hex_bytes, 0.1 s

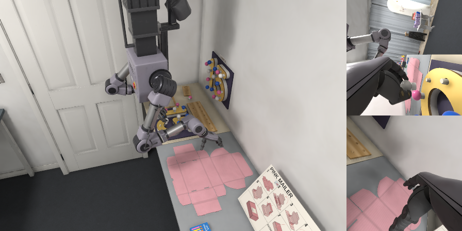R 212 1118 1068, 4 99 -11, 92 0 39, 96, tips 15 -12 123, 26 105 124, 5 106 125, -16 106 122, -40 102 103. L -75 1158 1376, 63 68 -37, 21 31 93, 23, tips 15 -28 124, 22 -65 126, 5 -66 125, -12 -43 56, -28 -40 51. Base. Camera 2082, -1 63 78, 100 2 0

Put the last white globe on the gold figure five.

8008008008008008000008008008008008008008008008008008008008008008008747EA85E8087B182DEB4800800800800800800800800800800800800800800800800800800
